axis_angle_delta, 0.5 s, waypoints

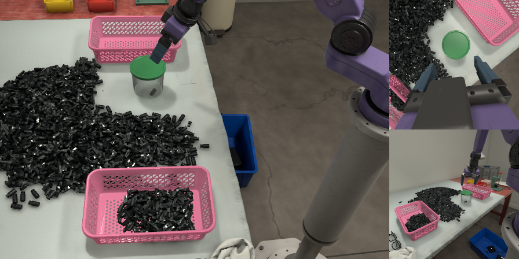R 452 -340 189, 35 -23 -91, -56 -83 -1, 94. Camera 545 583 901, -14 -65 -75, -99 14 6

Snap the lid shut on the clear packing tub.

done
